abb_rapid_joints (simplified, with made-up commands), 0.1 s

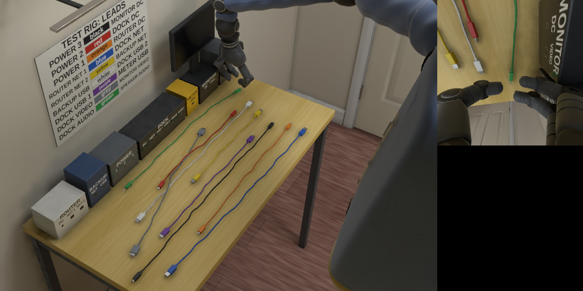R joints 72 44 -98 49 -70 -8 111, 858 -656 61, -4 -20 -98, 97 -24 1, 23, tips 0 -24 158, 15 25 159, -15 17 158. Torso joints 922. Base. Camera -13 810 1370, 39 -61 -69, -84 -55 0
MoveAbsJ [71.9,43.5,-97.7,49.0,-69.8,-8.4,111.3], v10, fine, tool0;
g_MoveTo 22.8;
Set_thumb [0.0,-24.2,158.5];
Set_index [15.2,25.3,159.2];
Set_middle [-15.2,17.0,158.3];
Set_torso [922.3];
Set_base [0.0,0.0,0.0];

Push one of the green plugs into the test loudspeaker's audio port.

MoveAbsJ [72.3,42.1,-97.8,45.5,-70.7,-6.9,109.8], v150, fine, tool0;
g_MoveTo 35.9;
Set_thumb [0.0,-23.9,159.3];
Set_index [15.2,33.4,160.0];
Set_middle [-15.2,35.0,160.3];
Set_base [0.2,-0.1,0.0];
